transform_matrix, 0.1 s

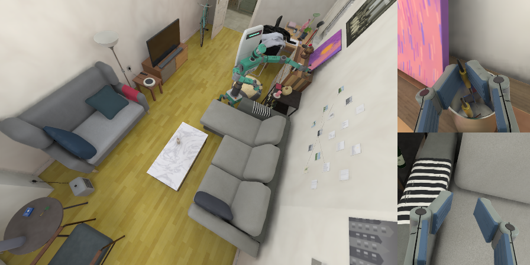R 534 -184 1020, 71 38 -60, 48 -88 0, 28. L 673 872 1146, 43 88 -21, 90 -41 12, 8. Base. Camera 1170 -1967 2538, -33 32 -89, 56 82 8
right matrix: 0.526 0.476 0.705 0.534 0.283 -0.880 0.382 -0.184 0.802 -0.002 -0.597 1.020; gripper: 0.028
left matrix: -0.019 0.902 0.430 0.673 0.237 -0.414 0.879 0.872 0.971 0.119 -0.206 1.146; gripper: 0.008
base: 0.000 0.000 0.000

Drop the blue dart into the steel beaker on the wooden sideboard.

right matrix: 0.527 0.474 0.705 0.534 0.281 -0.880 0.382 -0.184 0.802 -0.003 -0.597 1.021
left matrix: -0.019 0.903 0.430 0.672 0.239 -0.414 0.879 0.872 0.971 0.119 -0.208 1.134; gripper: 0.022
